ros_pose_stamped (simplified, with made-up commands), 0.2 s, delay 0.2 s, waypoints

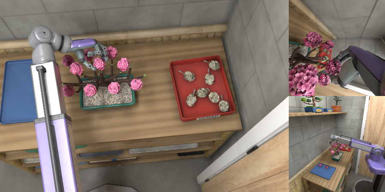R 591 -268 1069, -65 -30 -70, 42 -91 0, 43, tips 11 17 122, 24 76 123, 4 75 125, -9 29 64, -18 31 56. Base. Camera 9 -212 2053, 36 -15 -92, -39 -92 0
pose: {position: {x: 0.5912, y: -0.2680, z: 1.0689}, orientation: {x: 0.901, y: 0.201, z: -0.376, w: 0.082}}
gripper: {position: 0.0431}
thumb: {thumb_x: 0.0113, thumb_y: 0.0174, thumb_z: 0.1219}
index: {index_x: 0.0242, index_y: 0.0758, index_z: 0.1230}
middle: {middle_x: 0.0043, middle_y: 0.0751, middle_z: 0.1253}
ring: {ring_x: -0.0086, ring_y: 0.0290, ring_z: 0.0642}
little: {little_x: -0.0182, little_y: 0.0313, little_z: 0.0564}
base: {forward: 0.0000, left: 0.0000, turn_left: 0.000}

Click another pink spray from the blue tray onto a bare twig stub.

pose: {position: {x: 0.5977, y: -0.2653, z: 1.0839}, orientation: {x: 0.900, y: 0.201, z: -0.377, w: 0.083}}
gripper: {position: 0.0552}
thumb: {thumb_x: 0.0143, thumb_y: 0.0113, thumb_z: 0.1219}
index: {index_x: 0.0242, index_y: 0.0844, index_z: 0.1230}
middle: {middle_x: 0.0052, middle_y: 0.0851, middle_z: 0.1229}
ring: {ring_x: -0.0081, ring_y: 0.0300, ring_z: 0.0698}
little: {little_x: -0.0176, little_y: 0.0302, little_z: 0.0618}
base: {forward: -0.0001, left: 0.0000, turn_left: 0.000}
